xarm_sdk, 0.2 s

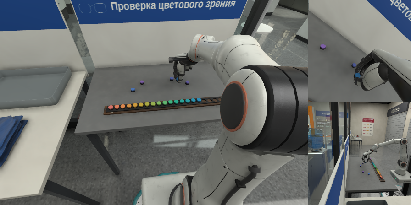R 646 -71 79, 6 0 -100, 100 0 6, 15, tips 22 48 177, 34 85 178, 9 83 178, -14 60 80, -31 59 72. Base. Camera 20 147 564, 67 -8 -73, -11 -99 0
arm.set_servo_cartesian([646.4, -70.6, 79.3, 176.8, 0.2, 90.1])
arm.set_gripper_position(93)
arm.move_thumb(21.8, 47.7, 176.8)
arm.move_index(33.7, 84.7, 178.0)
arm.move_middle(8.6, 83.1, 178.2)
arm.move_ring(-14.0, 60.5, 79.7)
arm.move_little(-31.2, 59.2, 72.4)
base.move(0.0, 0.0, 0.0)

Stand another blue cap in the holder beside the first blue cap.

arm.set_servo_cartesian([603.5, -107.0, 78.5, 177.7, 0.3, 90.2])
arm.set_gripper_position(0)
arm.move_thumb(21.8, 57.8, 174.0)
arm.move_index(33.3, 81.1, 176.9)
arm.move_middle(9.1, 77.2, 176.5)
arm.move_ring(-14.2, 60.5, 79.6)
arm.move_little(-30.7, 59.2, 72.4)
base.move(-0.2, 0.0, 0.0)
